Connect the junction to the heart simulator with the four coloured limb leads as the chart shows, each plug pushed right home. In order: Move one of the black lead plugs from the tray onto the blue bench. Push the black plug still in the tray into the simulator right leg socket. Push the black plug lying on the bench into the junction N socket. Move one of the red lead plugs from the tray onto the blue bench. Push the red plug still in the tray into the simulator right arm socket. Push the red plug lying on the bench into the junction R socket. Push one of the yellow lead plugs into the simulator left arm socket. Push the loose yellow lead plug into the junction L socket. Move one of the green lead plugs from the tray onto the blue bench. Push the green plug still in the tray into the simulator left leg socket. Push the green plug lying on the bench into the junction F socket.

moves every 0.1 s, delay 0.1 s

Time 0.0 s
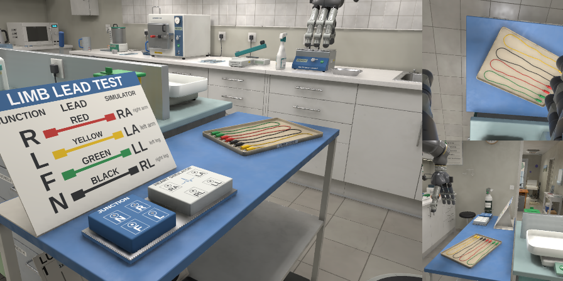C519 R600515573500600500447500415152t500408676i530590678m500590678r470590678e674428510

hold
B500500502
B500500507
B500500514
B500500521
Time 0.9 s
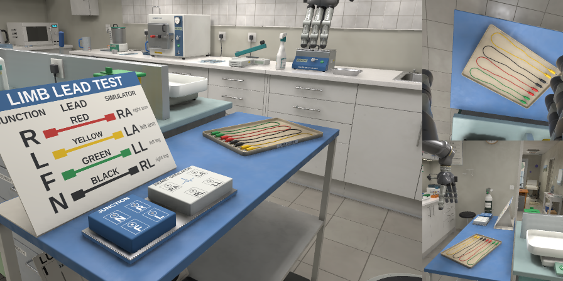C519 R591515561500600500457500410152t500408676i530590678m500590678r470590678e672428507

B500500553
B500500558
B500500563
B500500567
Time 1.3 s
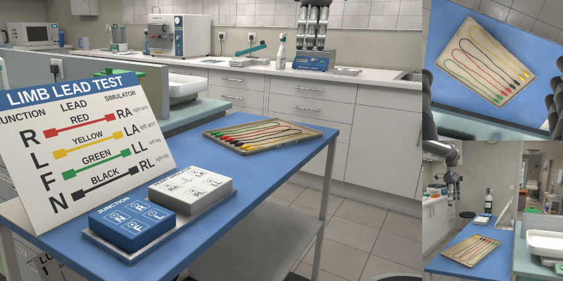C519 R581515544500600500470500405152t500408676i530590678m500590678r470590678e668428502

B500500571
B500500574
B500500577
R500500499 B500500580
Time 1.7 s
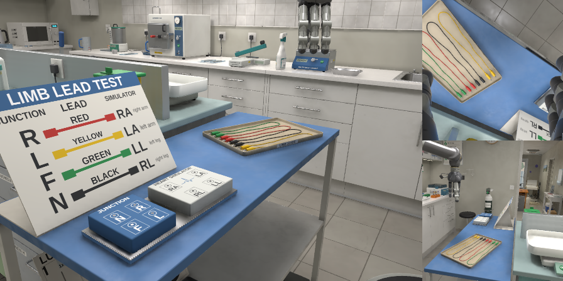C519 R570515512500600500494500400152t500408676i530590678m500590678r470590678e665428494

B500500582
B500500582
B500500583
B500500583
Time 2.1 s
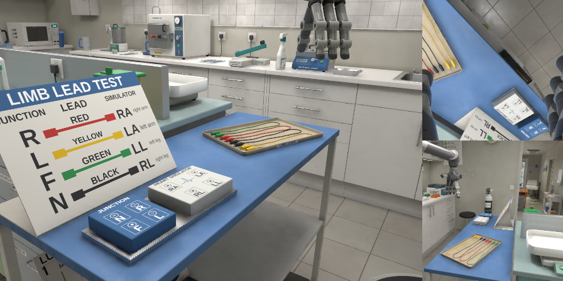C519 R567515478500600500519500402152t500408676i530590678m500590678r470590678e664428484

B500500582
B500500581
B500500579
B500500576
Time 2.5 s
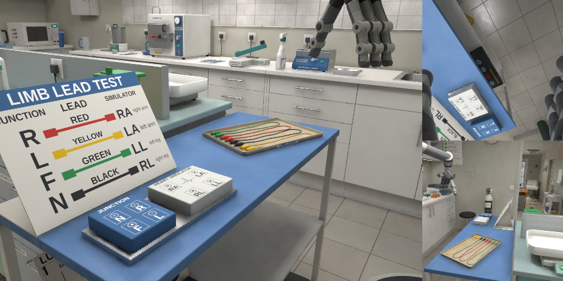C519 R573515444500600500543500410152t500408676i530590678m500590678r470590678e666428474

B500500573
R500499501 B500500570
B500500566
B500500561
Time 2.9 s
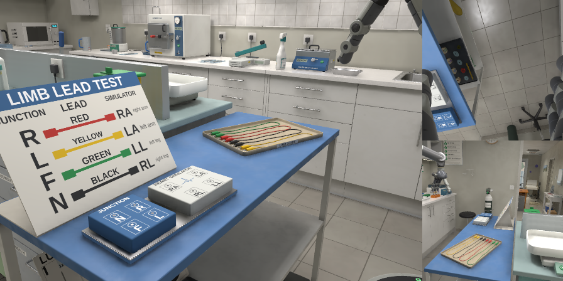C519 R584515419500600500560500420152t500408676i530590678m500590678r470590678e669428466

B500500556
B500500551
B500500545
B500500538
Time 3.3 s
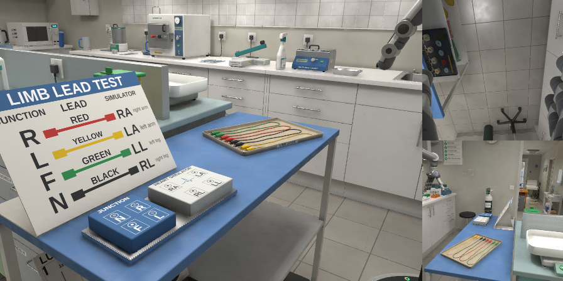C519 R597515399500600500573500432152t500408676i530590678m500590678r470590678e673428460

R499500501 B500500532
B500500526
B500500519
B500500512
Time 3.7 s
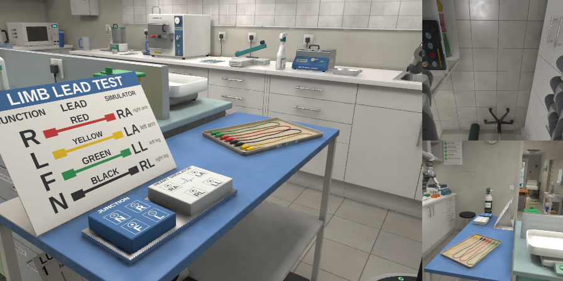C519 R607515388500600500580500441152t500408676i530590678m500590678r470590678e675428457

R499500501
B509500501
B524500499
B537500499
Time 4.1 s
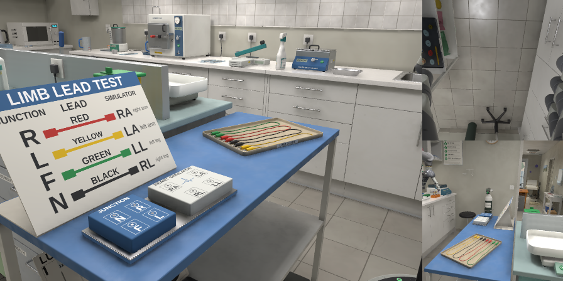C519 R607514385500600500581500442152t500408676i530590678m500590678r470590678e675428456

B542500500
B538500500
B526500500
B511500499
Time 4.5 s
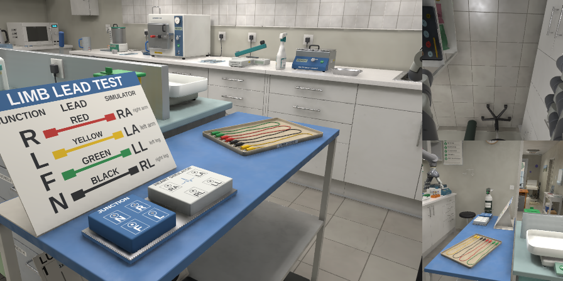C519 R597515371500600500581500442152t500408676i530590678m500590678r470590678e665428442

B504500494
B505500486
B509500478
R498502499 B514500469
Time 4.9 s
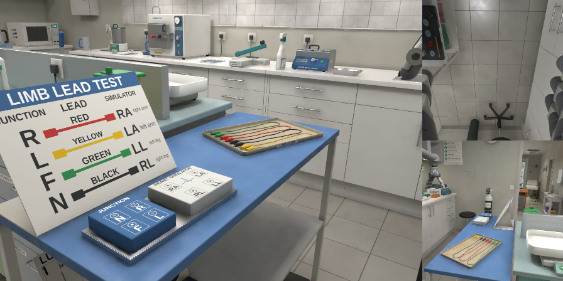C519 R594514371500600500580500440152t500408676i530590678m500590678r470590678e663428440

B518499461
B520499454
B523499448
B526499442
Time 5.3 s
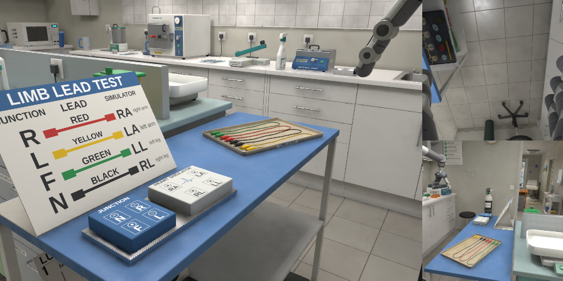C519 R576515378500600500571500430152t500408676i530590678m500590678r470590678e655428437

R499500501 B529498435
B531498430
B533498427
B535498425
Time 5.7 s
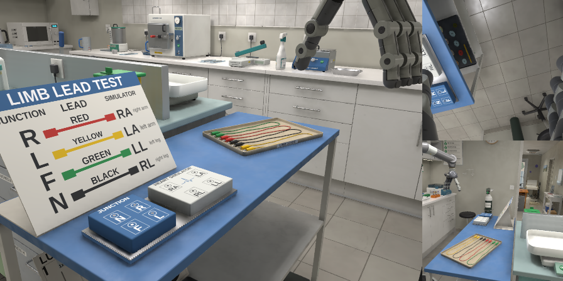C519 R552515394500600500556500417152t500408676i530590678m500590678r470590678e641428436

B536497421
B536497419
B536497420
B536497421
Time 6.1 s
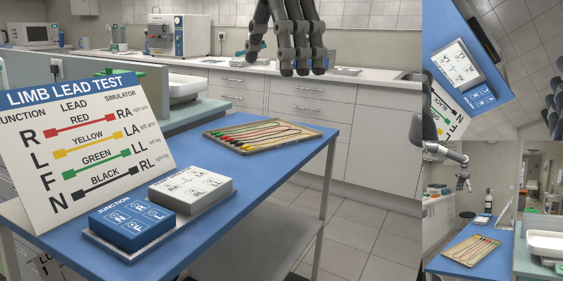C519 R527515419500600500533500406152t500408676i530590678m500590678r470590678e625428437

B536497422
B535497424
B534497427
B532498431
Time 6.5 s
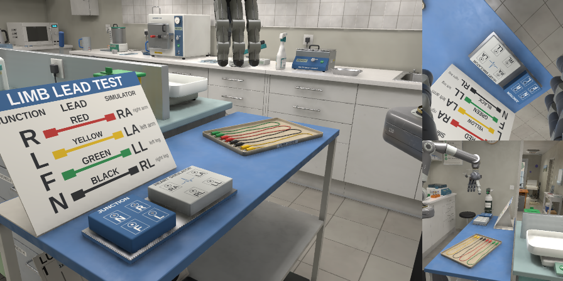C519 R511515445500600500513500401152t500408676i530590678m500590678r470590678e608428443

B529498436
B527498440
B524498446
B521498454
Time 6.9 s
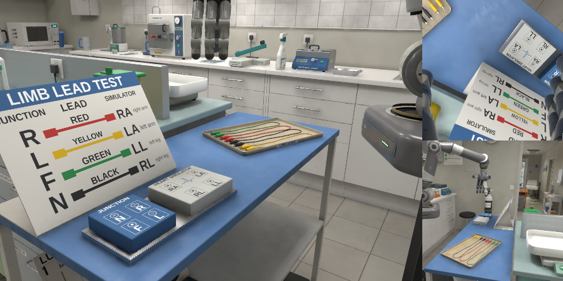C519 R501515475500600500490500400152t500408676i530590678m500590678r470590678e596428450

B518499461
R500499499 B515499468
B511499475
B507499483
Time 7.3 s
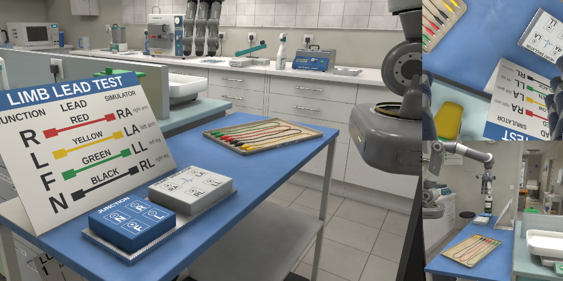C519 R498515491500600500479500402152t500408676i530590678m500590678r470590678e589428456

R501500499 B503499491
hold
hold
hold
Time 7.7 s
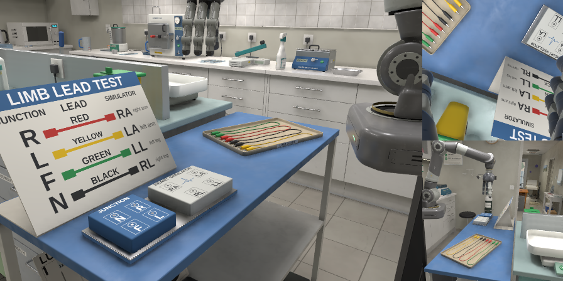C519 R498515493500600500477500403152t500408676i530590678m500590678r470590678e588428458

B500500500
Ri500504499r500504499
Ri500514494r500514494
Ri500522488r500522488
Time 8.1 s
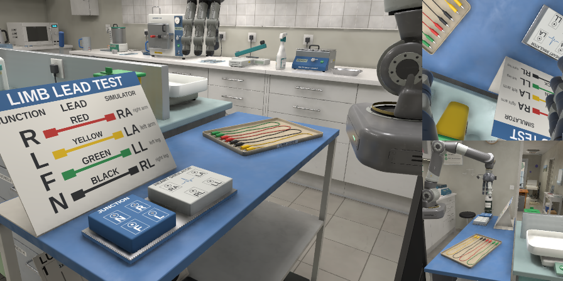C519 R498515493500600500477500403152t500408676i530593677m500590678r470593677e588428458

Ri500520488r500520488
Ri500516489r500516489
Ri500514489r500514489
hold
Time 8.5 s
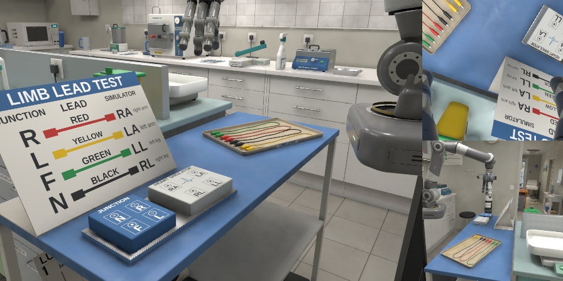C519 R498515493500600500477500403152t500407676i530616664m500590678r470616664e588428457

hold
R501502501500502500500t500502500m500499500
R503504502500504500500t500510500m500490500
R505507503500506500500t500512500i500501499m500488500r500501499
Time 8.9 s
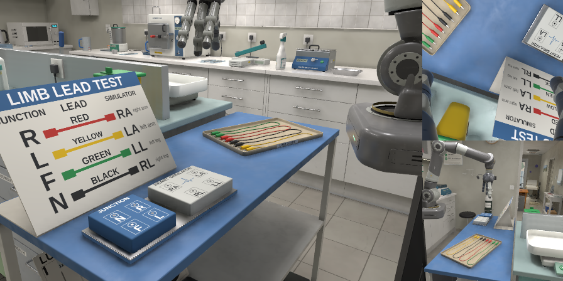C519 R498515494500600500475500403152t500409676i530624658m500589678r470624658e588428458

R506509505501509500500t500511499m500489499
R507512506501512500500t500509499m500490499
R509515507501513500500t500507500m500489500
R512518509501516499500t500506500m500488500
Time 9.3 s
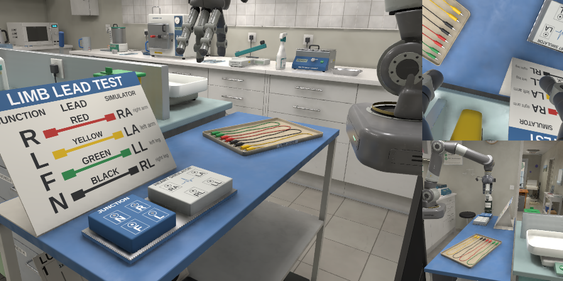C519 R501520496500600501460501408127t500423676i530625657m500573678r470625657e589427457

R513520511501519499500t500507500m500488500
R515523512501522500500t500507500m500488500
R517525512501523500500t500508500m500488500
R518527513501525499500t500508499m500488500
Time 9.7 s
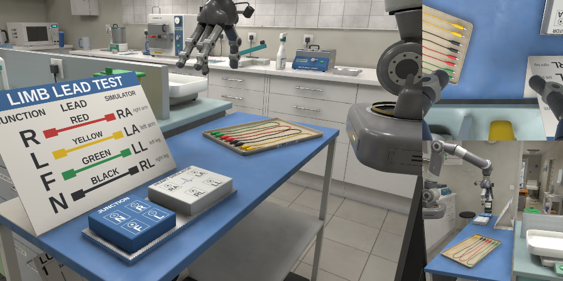C519 R507530501502600502434503425105t500430676i530625657m500558678r470625657e589427458

R518528514501526499500t500509500m500489499
R518528515501526499500t500509500m500495500
R520527514501526499500t500510500m500496499
R520526514501527499500t500510500
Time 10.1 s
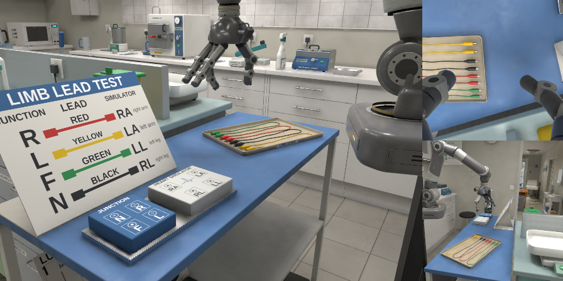C519 R515542507504600502410505457085t500440676i530625657m500547678r470625657e588428460

R518525514500527499500t500510500
R517524514500527498500t500499500m500498500
R516523513500527498500t500503500i500497503m500491499r500497503
R515522512500527499500t500503500i500500501m500501500r500500501
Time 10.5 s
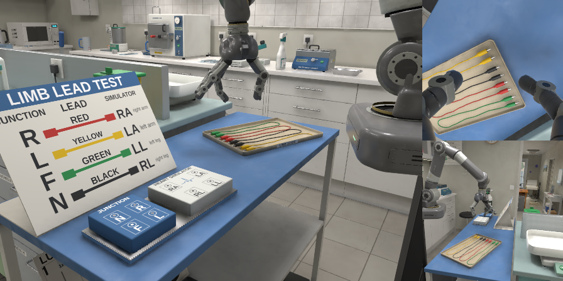C519 R522552513507600500401507493074t500448676i530625657m500545677r470625657e584429464

R515521512501526499500m500502500
R513519511500523499500t500501500i500501499m500503500r500501499
R512519509500521499500t500506499i500498501m500492499r500498501
R510519508500518499500t500503498i500501499m500501500r500501499
